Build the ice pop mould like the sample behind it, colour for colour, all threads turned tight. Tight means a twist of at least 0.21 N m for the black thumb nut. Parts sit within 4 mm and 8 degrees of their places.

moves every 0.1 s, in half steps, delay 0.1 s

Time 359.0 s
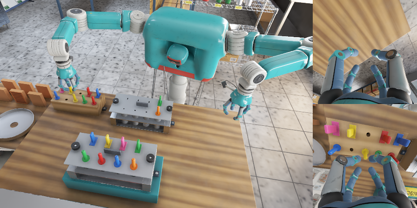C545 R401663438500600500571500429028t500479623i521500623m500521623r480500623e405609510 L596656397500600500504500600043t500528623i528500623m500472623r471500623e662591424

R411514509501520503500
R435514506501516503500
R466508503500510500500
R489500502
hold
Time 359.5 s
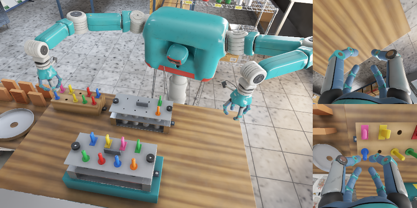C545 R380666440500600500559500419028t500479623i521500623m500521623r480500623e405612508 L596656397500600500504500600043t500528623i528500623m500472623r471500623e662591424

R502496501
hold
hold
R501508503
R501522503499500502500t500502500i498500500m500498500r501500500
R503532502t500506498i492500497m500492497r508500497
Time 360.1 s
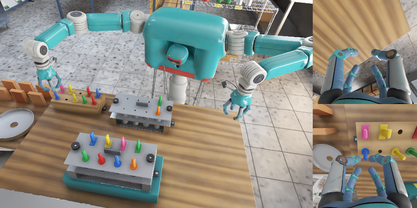C545 R380667440500600500559500419028t500479623i521500623m500521623r480500623e405612508 L596656397500600500504500600043t500528623i528500623m500472623r471500623e662591424

R503534502t500502500i498500500m500498500r502500500
R502526501t500508501i491500501m500492501r508500501
R501516503t500508497i489500495m500489495r511500495
Rt500501501i499500501m500499501r501500501
Rt500502499i498500499m500498499r502500499
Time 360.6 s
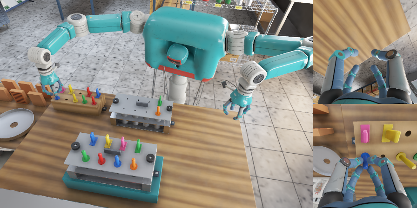C545 R380675440499600500559500419011t500487622i512500622m500512622r488500622e405616508 L596656397500600500504500600043t500528623i528500623m500472623r471500623e662591424

Rt500514493i481500489m500481489r519500489
Rt500526481i465500471m500466471r534500471
Rt500529475i462500461m500463462r537500462
Rt500527477i464500464m500464464r536500464
Rt500526478i465500465m500465466r535500466
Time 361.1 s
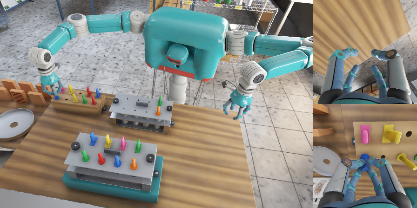C545 R380675440499600500559500419005t500491621i509500621m500509620r491500620e405616508 L596656397500600500504500600043t500528623i528500623m500472623r471500623e662591424

hold
R500494500
R502468501
R502438501
R503414502
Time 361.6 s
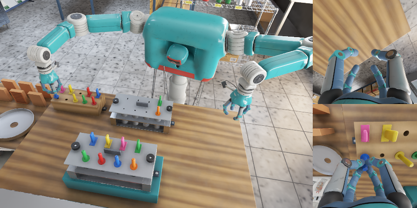C545 R380671440499600500559500419005t500491621i509500621m500509620r491500620e405615508 L596656397500600500504500600043t500528623i528500623m500472623r471500623e662591424

R512406501
R539410493e504458498
R571420485
R594432480
R606444476
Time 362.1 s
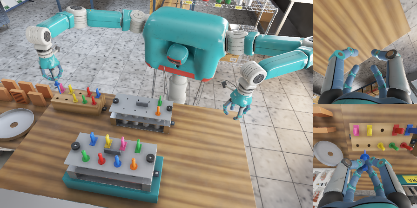C545 R391648438499600499559500419005t500491621i509500621m500509620r491500620e406605508 L596656397500600500504500600043t500528623i528500623m500472623r471500623e662591424

R615462474
R619480475
R620490473
R620496473e519496450
R623498473e525492447
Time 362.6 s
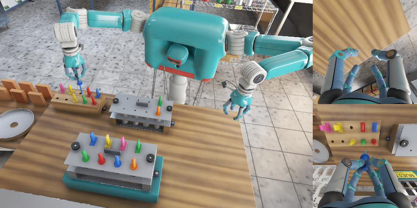C545 R422642430499600500559500419005t500491621i509500621m500509620r491500620e408603501 L596656397500600500504500600043t500528623i528500623m500472623r471500623e662591424

R622498474
R622498474
R622500474
R620502473
R620504473
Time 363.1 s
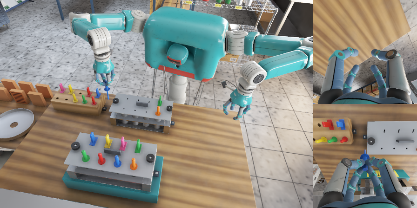C545 R456642422499600500559500419005t500491621i509500621m500509620r491500620e417602484 L596656397500600500504500600043t500528623i528500623m500472623r471500623e662591424

R620508473500500500500
R620512473e570500434
R615514474e572498440
R605516477
R582522483
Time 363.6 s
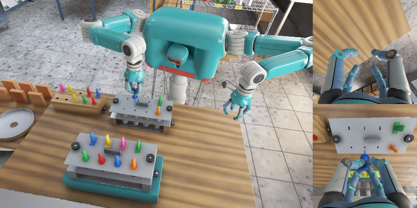C545 R488646414499600500559501419005t500491621i509500621m500509620r491500620e435602466 L596656397500600500504500600043t500528623i528500623m500472623r471500623e662591424

R558524489
R529514496
hold
R499498502
hold
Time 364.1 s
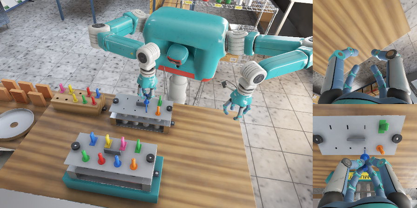C545 R498650412499600500559500419005t500491621i509500621m500509620r491500620e445604459 L596656397500600500504500600043t500528623i528500623m500472623r471500623e662591424

hold
R501500503501500498500
R501504506504500498500
R499506504504500498500
R501508503
R501508503
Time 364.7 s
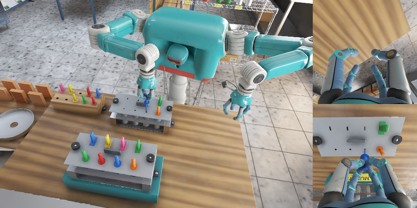C545 R498651412501600502559501419005t500491621i509500621m500509620r491500620e444606459 L596656397500600500504500600043t500528623i528500623m500472623r471500623e662591424

R501506503
hold
R500500500
hold
R501498503
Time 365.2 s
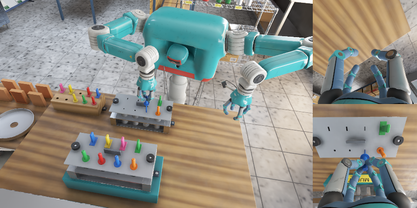C545 R498653412501600502559501419005t500491621i509500621m500509620r491500620e444607459 L596656397500600500504500600043t500528623i528500623m500472623r471500623e662591424

hold
hold
R502520501
R502544501
R501556503
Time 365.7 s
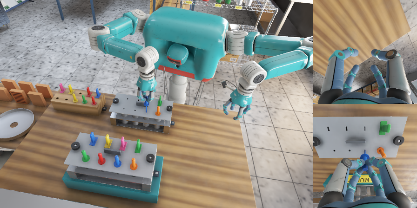C545 R498655413501600502559501419005t500491621i509500621m500509620r491500620e444608459 L596656397500600500504500600043t500528623i528500623m500472623r471500623e662591424

R500554500t500520485i470500475m500471476r529500476
R502538501t500507496i488500494m500489494r511500494
R501518503t500499500i501500500m500501500r499500500
R501506503t500498500i502500500m500502500r498500500
Rt500497500i503500500m500503500r498500500
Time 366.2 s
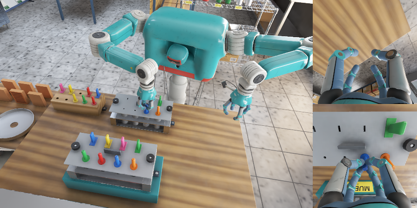C545 R498667413501600502559501419007t500489621i510500621m500510621r490500621e444615459 L596656397500600500504500600043t500528623i528500623m500472623r471500623e662591424

Rr498500500
Ri502500500
Rm500501500
Rt500497501i503500501m500503501r497500501
R500490500t500494501i507500501m500507501r493500501
R499466502500498500500t500492502i508500502m500508502r491500502
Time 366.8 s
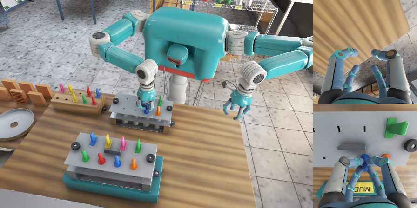C545 R498668413501600502559501419014t500486621i514500621m500513621r487500621e444615459 L596656397500600500504500600043t500528623i528500623m500472623r471500623e662591424

R495442504500496500500t500494501m500507501
R475442512500490500500i504500501e478462514
R446456522500482500500t500498500e458470527
R412476532500480500500
R391494539500480500500
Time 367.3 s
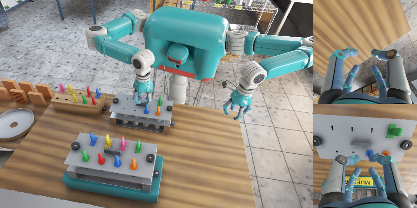C545 R492657415500600502565501424030t500478623i522500623m500522623r478500623e439608462 L596656397500600500504500600043t500528623i528500623m500472623r471500623e662591424

R383504543500480500500
R382506545500478500500
R380508544500478500500
R381508542500480500500
R381508542500480500500
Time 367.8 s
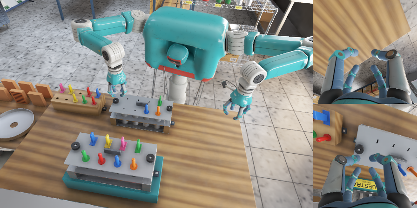C545 R461658426500600502579501438031t500477623i522500623m500522623r478500623e417610483 L596656397500600500504500600043t500528623i528500623m500472623r471500623e662591424

R383508543500480500500e456494586
R383508543498478499500e465490583
R380508544497478501500e472490580
R380510544499480502500
R381506542499480502500
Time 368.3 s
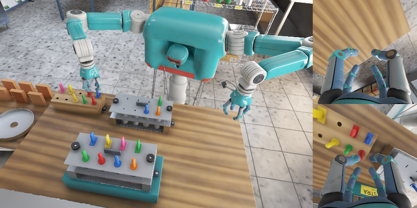C545 R428661438501600501589500455031t500477623i522500623m500522623r478500623e406608506 L596657397500600500504500600043t500528623i528500623m500472623r471500623e662591424

R383508543500478500500
R384508542500478500500
R387510541499478502500
R396512538499478502500
R415514532499480502500
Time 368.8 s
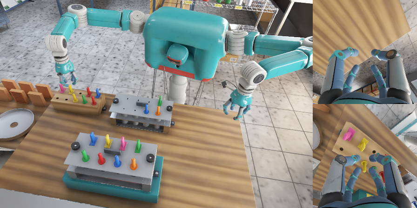C545 R396664449501600500596500473031t500477623i522500623m500522623r478500623e403608521 L596656397500600500504500600043t500528623i528500623m500472623r471500623e662591424

R438514523500480500500
R467508513
R489500505499496502500
hold
hold
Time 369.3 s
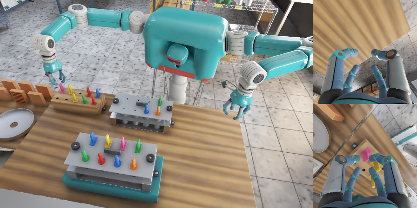C545 R382667455500600500599500486031t500477623i522500623m500522623r478500623e403609524 L596656397500600500504500600043t500528623i528500623m500472623r471500623e662591424

R502510501
R503522502i499500499e499502497
R505530503t500505498i492500497m500494498r507500497
R503530502500502500500t500503500i496500500m500498500r503500500
R503526502t500504501i497500501m500497501r504500501
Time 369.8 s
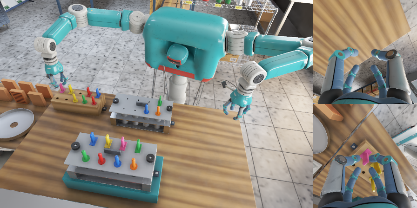C545 R382671455500600500599500486030t500478623i520500622m500521622r479500623e403610524 L596656397500600500504500600043t500528623i528500623m500472623r471500623e662591424

R502516501i498500501m500498501
Rt500504500i496500500m500496500r504500500
Rt500506500i495500500m500495500r505500500
Ri495500500m500496500r506500500
Rt500505500i495500500m500496500r505500500
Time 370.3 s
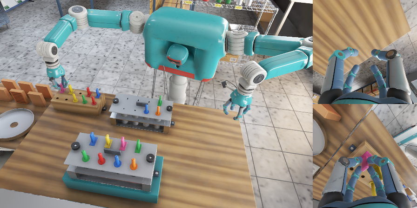C545 R383675455500600500599500485019t500484623i515500623m500516623r484500623e402611524 L596656397500600500504500600043t500528623i528500623m500472623r471500623e662591424

Rt500505499i500500499m500495500r500500499
Rt500504500i500500499m500495500r500500499
Rt500502499i494500498m500497499r506500498
Rt500511493i479500489m500484490r522500489
R501492503t500520485i468500477m500473478r533500477
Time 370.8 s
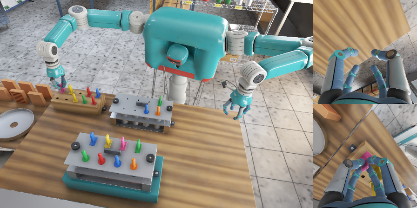C545 R383675455500600500599500485007t500490623i514500623m500511623r485500624e402611524 L596656397500600500504500600043t500528623i528500623m500472623r471500623e662591424

R499466502t500521484i465500473m500472476r535500472
R500434500i466500473m500473478
R503404499t500521484i465500471m500472477r536500470
R510386500i464500470m500472476r536500469
R527390496t500521483i464500469m500471475r537500468
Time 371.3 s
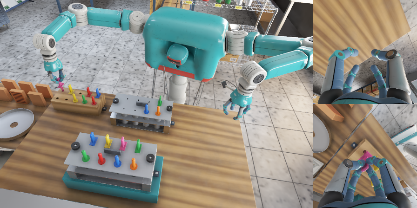C545 R383663455500600500599500485002t500493621i512500623m500508621r488500623e403607524 L596656397500600500504500600043t500528623i528500623m500472623r471500623e662591424

R550404491
R581430485e506472492
R606456480t500522483i463500468r537500467
R621476479i463500467m500470474r538500466
R625488477
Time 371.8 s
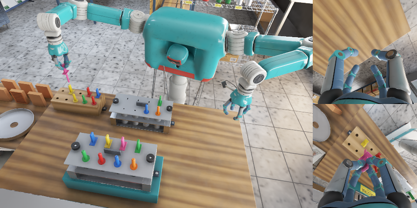C545 R400641451500600500599500485002t500493621i512500623m500508621r488500623e404600522 L596656397500600500504500600043t500528623i528500623m500472623r471500623e662591424

R626496475
R628500476
R628500476e513498439
R626500475
R626502475
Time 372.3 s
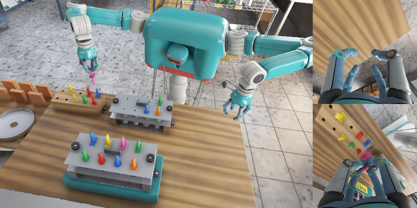C545 R434640444500600500599500485001t500493621i512500623m500508621r488500623e406600509 L596656397500600500504500600043t500528623i528500623m500472623r471500623e662591424

R627506478
R625504477
R625504477m500471475
R626506475e561498411
R626508475e572494413
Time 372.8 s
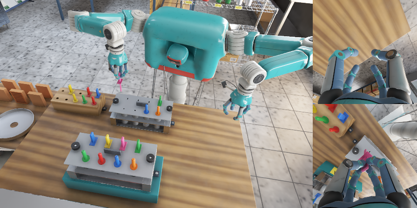C545 R468642437500600500599500485001t500493621i512500623m500508621r488500623e417601485 L596656397500600500504500600043t500528623i528500623m500472623r471500623e662591424

R621508479
R610512481
R579524487
R549534492
R521524497i462500466m500471476r538500465
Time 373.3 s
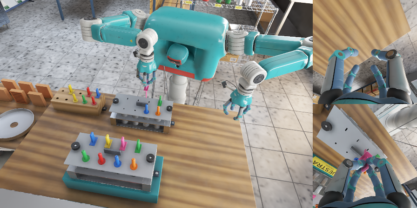C545 R498646431500600500599500485001t500493621i512500623m500508621r488500623e436601465 L596656397500600500504500600043t500528623i528500623m500472623r471500623e662591424

hold
hold
R501496503
hold
R501500503499500502500
R499506504499500504500
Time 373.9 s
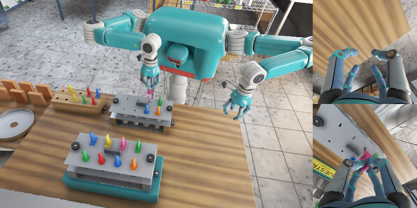C545 R501650430500600500599500485001t500493621i512500623m500508621r488500623e438603464 L596656397500600500504500600043t500528623i528500623m500472623r471500623e662591424

R499508504
R501508503
R500508500t500521484i462500465r538500464
R500508500
hold
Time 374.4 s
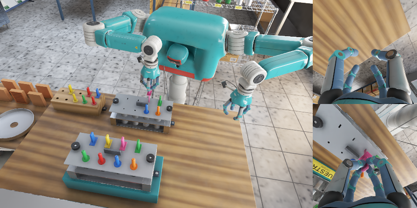C545 R501653430498600500599502485002t500493621i512500623m500508621r488500623e438604463 L596656397500600500504500600043t500528623i528500623m500472623r471500623e662591424

hold
hold
R501520503
R501544503
R502556501i462500464m500472477
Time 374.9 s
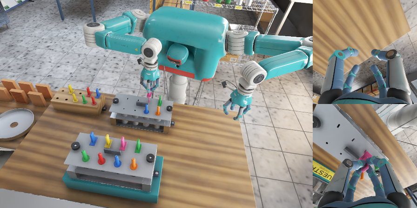C545 R501657431498600500599502485002t500493621i512500623m500508621r488500623e438606463 L596656397500600500504500600043t500528623i528500623m500472623r471500623e662591424

R502554501t500517489i468500475m500478484r532500475
R501540503t500506497i487500494m500492496r513500494
R501518503t500499500i501500500m500501500r499500500
R502506501t500498500i502500500m500502500r498500500
Rt500497499i503500499m500503499r498500499
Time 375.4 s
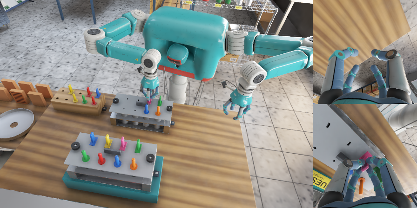C545 R501667431498600500599502485005t500491622i514500623m500509622r486500624e438613463 L596656397500600500504500600043t500528623i528500623m500472623r471500623e662591424

Rt500497499i503500499m500504499r497500499
R499498502t500491501i507500500m500509501r493500500
Ri506500500m500508502r494500500
Rt500493501i503500500m500507502r496500500
Ri501500500r499500500
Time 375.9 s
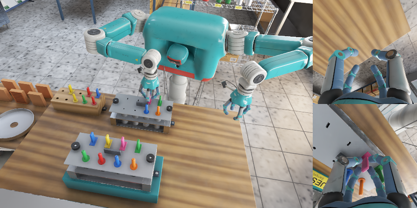C545 R501668431498600500599502485022t500482622i520500623m500518622r480500623e438613463 L596656397500600500504500600043t500528623i528500623m500472623r471500623e662591424

Rm500502501
R500492500t500499501
R499468502
R492446502500498500500
R462448503500490500500
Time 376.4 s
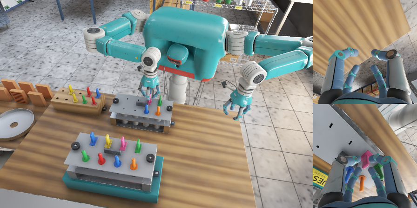C545 R501663430498600500599502485028t500479623i521500623m500520623r479500623e437612463 L596656397500600500504500600043t500528623i528500623m500472623r471500623e662591424

R428466502500480500500e448478540
R398490503501478498500
R381506503501478498500
R373516505500476500500
R373516505500476500500
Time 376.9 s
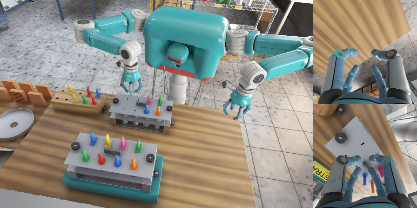C545 R476659431499600500600501503028t500479623i521500623m500520623r479500623e423608475 L596656397500600500504500600043t500528623i528500623m500472623r471500623e662590424

R374516503500478500500
R374516503500478500500
R378516504500478500500
R388516504500476500500
R407512502500476500500
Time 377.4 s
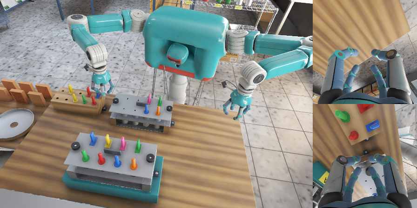C545 R442664432500600500597500524028t500479623i521500623m500520623r479500623e410611495 L596656397500600500504500600043t500528623i528500623m500472623r471500623e662590424

R428508502500478500500
R462502503
R489498502499496502500
hold
hold
